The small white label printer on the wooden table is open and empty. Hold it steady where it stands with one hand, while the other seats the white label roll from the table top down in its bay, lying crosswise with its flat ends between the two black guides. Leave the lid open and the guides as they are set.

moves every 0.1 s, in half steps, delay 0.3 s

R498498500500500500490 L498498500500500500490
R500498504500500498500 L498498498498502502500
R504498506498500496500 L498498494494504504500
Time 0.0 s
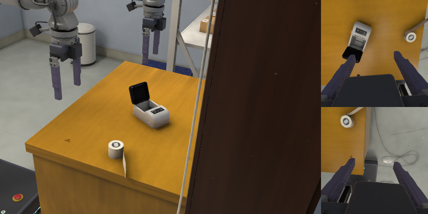C532 R447627465500600500464500407080e423564474 L502627531500600500464500407080e479564540

R512498514496498490500 L500496488488508508500
R518496520496498486500 L498494482480512512500
R524494524496498482500 L498490476476514514500
R526492526494498482500 L498486474472516516500
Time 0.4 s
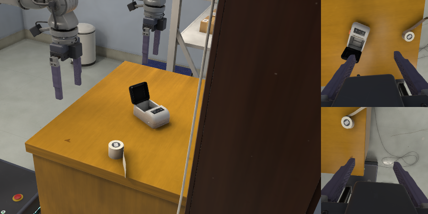C532 R448627466502600499464500407078e423564474 L502627530498600498462497408078e479564540

R526492528494498480500 L498482472470516516500
R528490530494498480500 L498478470470518516500
R528488528494498480500 L498474470470518514500
R528486528494498480500 L498470470470516514500
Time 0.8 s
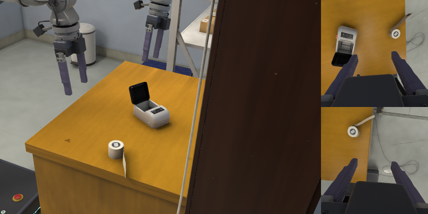C532 R453626472515599495466501406070e420564482 L502625524485597479453475415070e487564545

R528486528494498480500 L496466472468516514500
R526484528494498480500 L498462470468516512500
R528482528492498480500 L498458470466516512500
R526480528492498480500 L498454470466514512500
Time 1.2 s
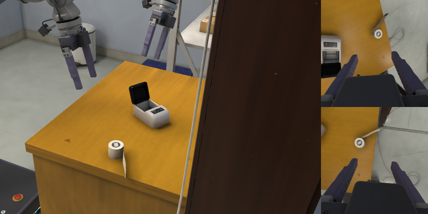C532 R459624476527596492467501406070e418564487 L502621519474590464448456427070e493564548

R528480528494498480500 L496452472466514510500
R528478530494498480500 L496448470466512510500
R528476528492498480500 L496444470464512510500
R526474528492498480500 L498442470464512508500
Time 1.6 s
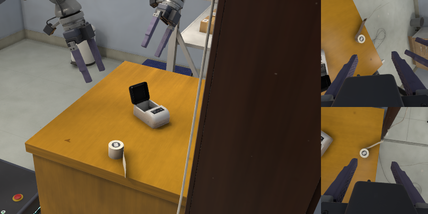C532 R464621482539591488468501405070e415564494 L502613513463577449446437445070e500564551

R526474526494498480500 L498442472466510508500
R524474526494498482500 L498444474468510508500
R520478522494498484500 L496450478472508506500
R512484514496498490500 L496464484480504504500
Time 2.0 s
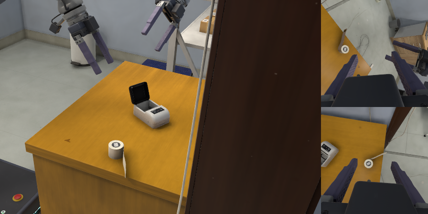C532 R470617488551584484469500405070e414564501 L502602507454561436446423467070e505564553

R506490508498498494500 L496478492490502502500
L498488496
R500496500500500498500 L498494498498500500500
hold
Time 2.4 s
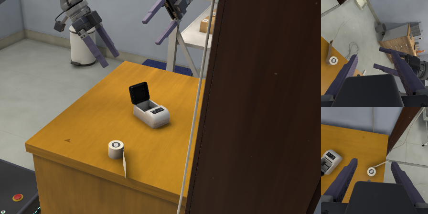C532 R474614492559579482471500404070e412564505 L501594503449548429448417482070e509564554

L498498500
hold
hold
R496498500
L496498500
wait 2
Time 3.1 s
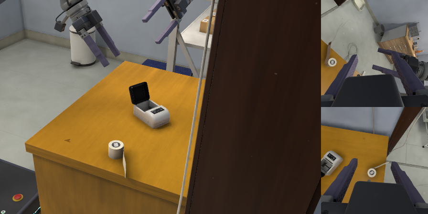C532 R475613492559578482471500404070e412564506 L501594503448547428448416483070e509564554

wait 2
R498502500 L498502500
R498510500e500514500 L498510500e502514500
R498520500e500524500 L498520500e502524500
R498530500e500532500 L498528500e502532500
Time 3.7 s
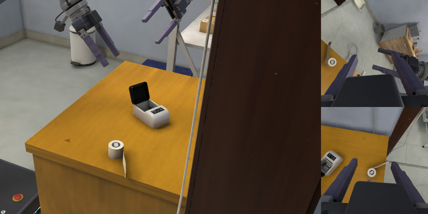C532 R474613492559578482471500404070e412564506 L501594503448547428448417483070e509564554

R498538500e500540500 L498536500e502540500
R498546500e502544500 L498546500e500544498
R498554500e506548498 L498554500e500548498
R498558500e508548498 L498558500e500548496
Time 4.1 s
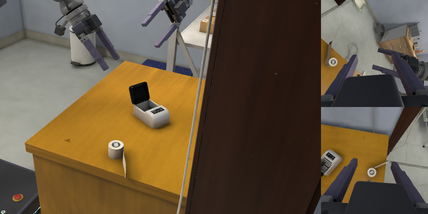C532 R474617492560578482471500404070e412568506 L501598503448547428448416483070e509568554

R498556500e506548498 L498554500e500548498
R498554500e504548500 L498552500e500548498
R498554500e504548500 L498552500e500548498
R498554500e502548500 L498552500e500548498
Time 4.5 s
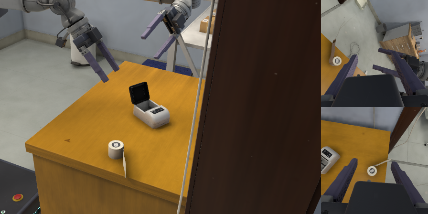C532 R474627492558579482471500404070e413578506 L501608503449548429447417482070e509578553

R498554500e502548500 L498550500e502548498
R498552500e500548500 L498550500e502548500
R498552500e502548500 L498550500e502548500
R498552500e502548500 L498550500e502548500
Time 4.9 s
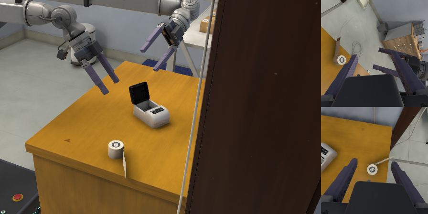C532 R474638492558579482471500404070e413588506 L501618503449548429447417482070e509588553

R498554500e502548500 L498550500e502548498
R498554500e502548500 L500552500e502548498
R500554500e502548500 L500552500e502548498
R500552500e502548500 L498550500e500548500
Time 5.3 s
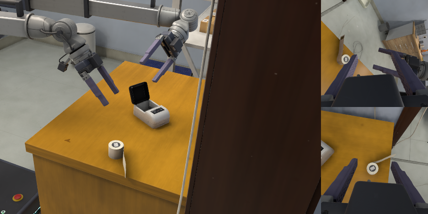C532 R474648492558579482471500404070e413598506 L501628503449548429447417482070e509598553

R498552500e500548500 L498548500e500548500
R498554500e502548500 L498552500e500548498
R498552500e500548500 L498550500e500548500
R498552500e502548500 L498550500e500548500
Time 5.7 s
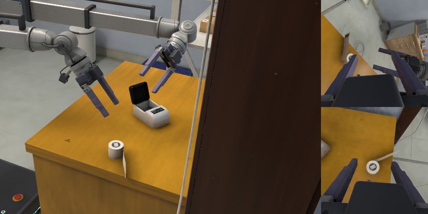C532 R474658492558579482471500404070e413608506 L501638503449548429447417482070e509608553

R498552500e500548500 L498550500e500548500
R498554500e502548500 L498552500e500548500
R498552500e502548500 L498550500e500548500
R498554500e502548500 L498552500e500548498
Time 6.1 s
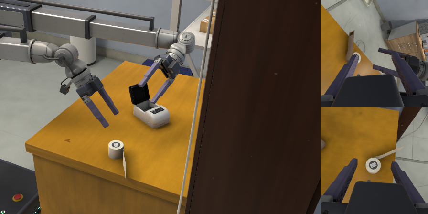C532 R474668492558579482471500404070e413618506 L501648503449548429447417482070e509618553

R498552500e502548500 L498550500e502548500
R500548500e500548500 L500546500e502548500
R500538500e494546502 L500536500e504546502
R498528500e496536502 L498526502e504536502
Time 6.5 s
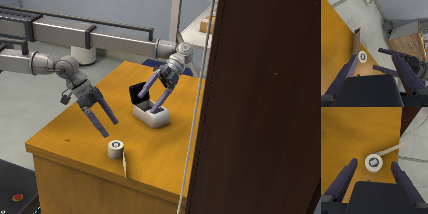C532 R474678492558579482471500404070e413628506 L501658503449548429447417482070e509628553

R498516500e498520502 L498516500e500520500
L498504500
hold
hold
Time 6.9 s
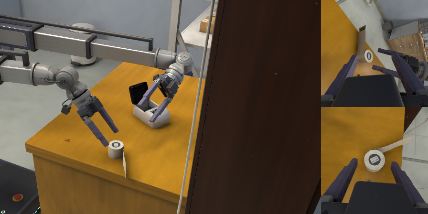C532 R474686492560578482471500404070e412637506 L501666503448547428448416483070e509637554

R502504498502500504500
R506514498504500512500
R512526496506500520500
R514532496508500528500
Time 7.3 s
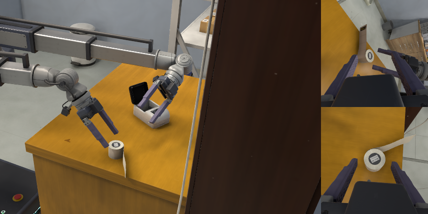C532 R474687492559578482471500404070e412638506 L501667503448547428448416483070e509638554

R516532494508500530500
R514526496508500526469
R508514498506500516500
R502506498502500508500
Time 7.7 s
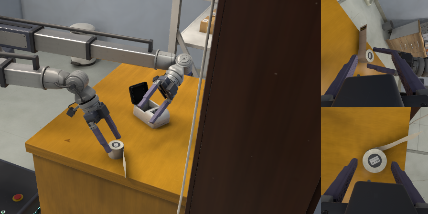C532 R477692491547587486471500404070e420638503 L501667503448547428448416483070e509638554

hold
hold
hold
hold
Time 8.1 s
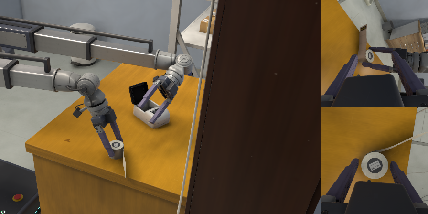C532 R479695490537592488471500404057e430638501 L501667503448547428448416483070e509638554

hold
R498494500 L498494500
R498482500e500486500 L498482500e500486500
R498470500e500474500 L498470500e500474500
R500468500e502470500 L498468500e500470500
R500478500e502482500 L498478500e500482500
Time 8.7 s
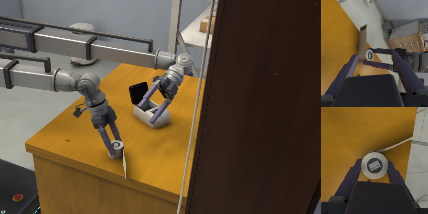C532 R479695490537592488471500404050e430637501 L501667503448547428448416483070e509637554

hold
R498498500
hold
hold
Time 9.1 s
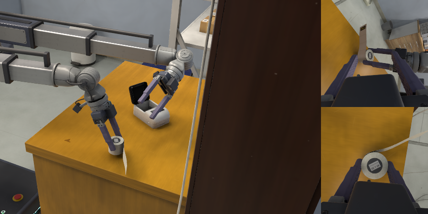C532 R479690490538592488471500404050e430633501 L501662503448547428448416483070e509633554

R500494500500498496500
R500488502498494490500
R502480502494486482500
R504472504490480476500
R508464504490478472500
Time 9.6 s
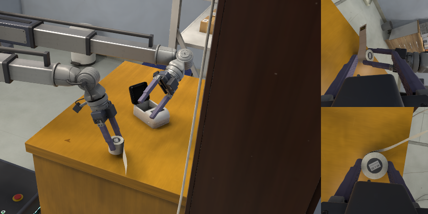C532 R479690490539591489472500404050e429633501 L501662503448547428448416483070e509633554

R508462504490476472500
R510462504490472474500
R512464506492470476500
R518470508494466480500
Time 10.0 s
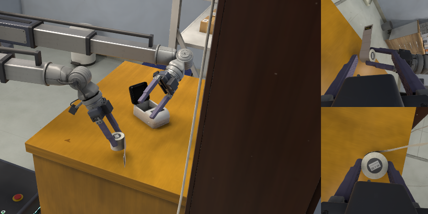C532 R480685491555583490485498401050e420633501 L501662503448547428448416483070e509633554

R520474510494464484500
R520478508492464486500
R518478510492464486500
R520478510494462486500
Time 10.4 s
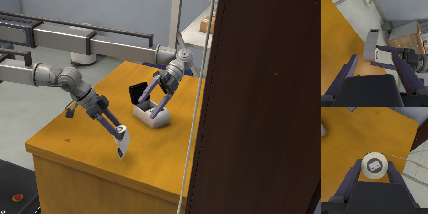C532 R483679492568573499506493400050e416633497 L501662503448547428448416483070e509633554

R520476508494462486500
R520476508494462486500
R518476508496462486500
R520476510496464486500
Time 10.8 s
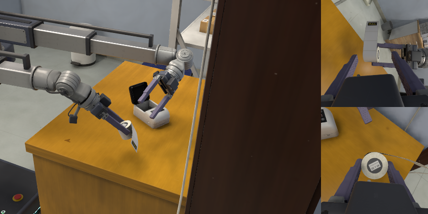C532 R487676494572568512527487405050e417633492 L501662503448547428448416483070e509633554

R520474508496464484500
R518474508498466484500 L498498500
R516476508498468486500
R512480506500476488500
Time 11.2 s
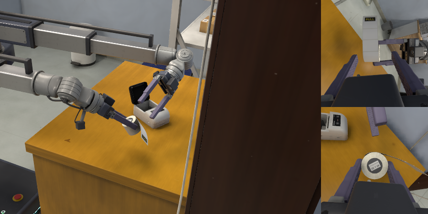C532 R491672496573562529549481415050e421633485 L501662503448547428448416483070e509633554

R508486504500484492500 L500498500
R502492502500492496500
R500496502
hold
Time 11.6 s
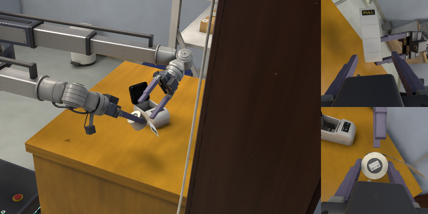C532 R495667497571555543564474428050e426633478 L501662503448547428448416483070e509633554

hold
hold
R498496500
hold
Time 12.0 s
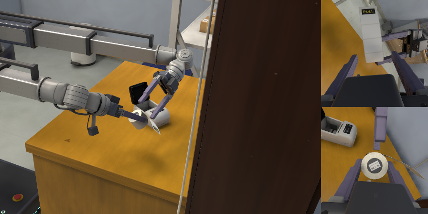C532 R496667497571554546566473430050e427633477 L501662503448547428448417483070e509633554

hold
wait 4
L496500496502502500500
L492504492504502500500
L486508484506504498500
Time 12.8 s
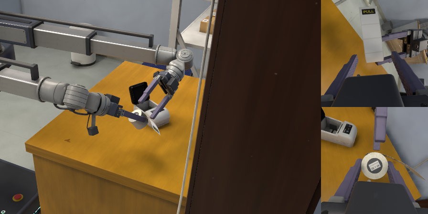C532 R496667497571554546566473430050e427633477 L501662503448547428448416483070e509633554

L484512480508504498500
L484512478508504498500
L486510480508504498461
L490506488
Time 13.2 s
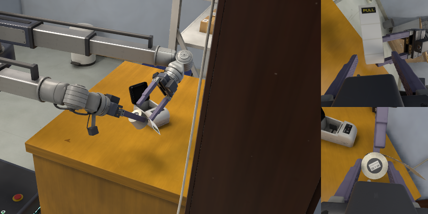C532 R496667497571554546566473430050e427633477 L499664500447550431447418481070e508633549

L494502496
hold
hold
L498498500500500500500
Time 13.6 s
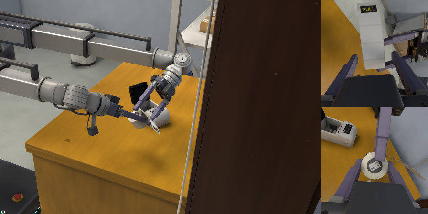C532 R496667497571554546566473430050e427633477 L498666497446553434446419479067e507633546

hold
hold
hold
hold
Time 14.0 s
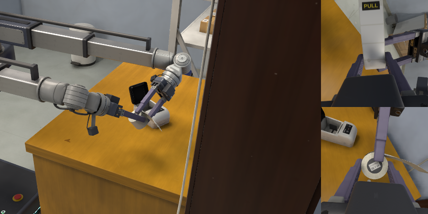C532 R496667497571554546566473430050e427633476 L497666497446553434445419479042e507633545

hold
hold
R498498500500500500516
hold
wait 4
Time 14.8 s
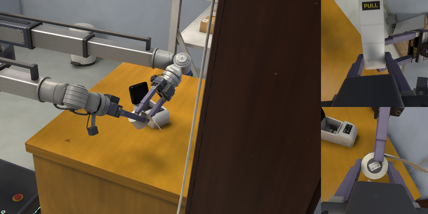C532 R495667497571554546566473430050e427633476 L497666497446553434445419479042e507633545

L502498502
L506498508498498498500
L514500518496496494500
L520502530494492488500
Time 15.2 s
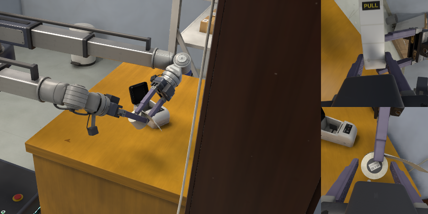C532 R495667497571554546566473430066e427633476 L497666497446553434445419479042e507633545

R500498504500500500460 L522504540492488484500
R500502512500502502460 L516504550492484478500
R502506522500504506460 L510504558490482474500
R504512538500508510500 L502504564490480470500
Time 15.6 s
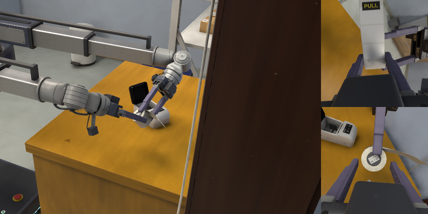C532 R496667497571554546566473430066e427633477 L501667503454554430441422479042e506633552

R508516548502512512500 L498504566492478468500
R510518556502514514460 L496504564494478466500
R510520556500514516460 L498504564498480466500
R510520560500514516460 L498506564500480466500
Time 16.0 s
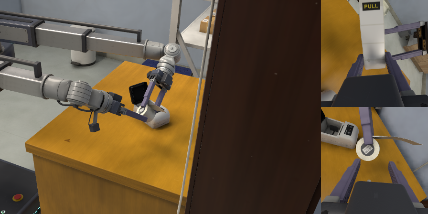C532 R497669503570557543565477427054e428633481 L503668513472556422431432476042e498633564

R510518558502514516500 L498504564502480468500
R508518560502514516500 L496504564504478468500
R510518558502516516500 L494504564506480470500
R510518558500516514500 L494504562510482470500
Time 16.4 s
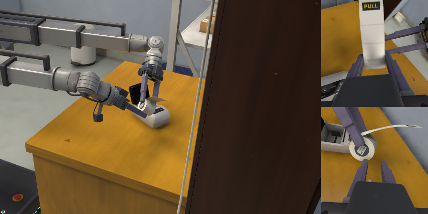C532 R499673514567564537559484421024e432633494 L503670526497559419421449466042e482633578

R512518558500516514500 L498504562512482470500
R510518558502514514500 L498504560514480470500
R510518554502516516500 L498506560516480474500
R512520550502516518500 L498510558520482478500
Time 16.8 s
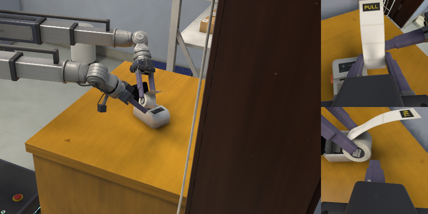C532 R501677526563571531552490415000e436633507 L502671539521561423418468453042e466633588

R514520542500516520500 L498516550524484484500
R516522530498514520500 L496526538528488492500
R514518518498512516500 L496528526526490498500
R508512510500506510500 L496524516520494502500
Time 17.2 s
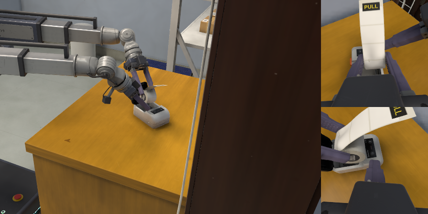C532 R504682537558577525543497410000e441633519 L502673551541564435421489440042e453633592

R502504504500502506500 L498516508512496504500
R500500500
L498500500
hold
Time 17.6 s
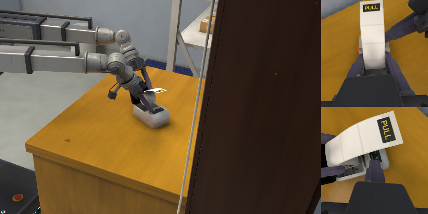C532 R506685541551583520537500407000e449633526 L502679556545573449425500434042e449633590

hold
hold
hold
hold
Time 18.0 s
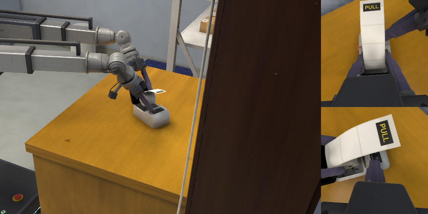C532 R506685541551584520537500407000e449633526 L502679556544574449425500434042e449633590

hold
R500500500
R500502500498500502500
R500506500498500506500
R500508500498500508500
R500506498498500506500
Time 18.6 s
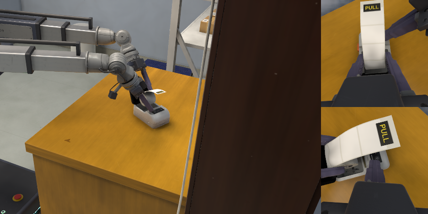C532 R506685541551584520537500407000e450633527 L502679556544574449425500434042e449633590

R498504498498500504500
L500504500502500502500
L502512498506500504500
L502520496510500508500
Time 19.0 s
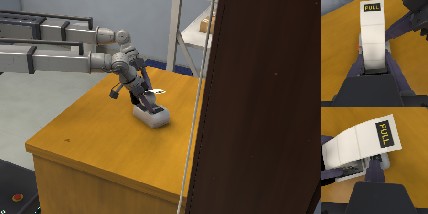C532 R507686541547586519537500407000e452632527 L502679556544574449425500434042e449632590

L500524498512500510500
R500504500 L500522498512500510500
L502516500510500508500
R498504500498500504500
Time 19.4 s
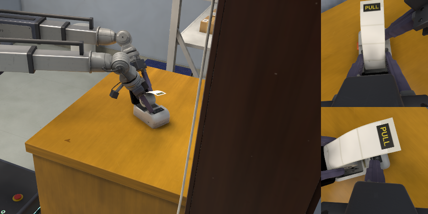C532 R507686541547586519537500407000e452632527 L502681556542577452425500434042e450632588

hold
hold
hold
hold
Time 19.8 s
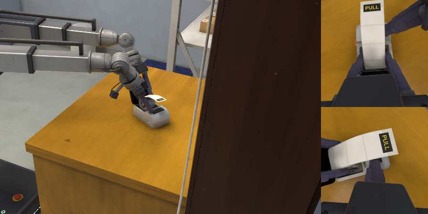C532 R507686541548586519537500407000e452633527 L502684556538582457425500434042e453633585

L502502498502500502500
L502506498504500504500
L502510498506500506500
L502512498508500506500
L502512498508500508500
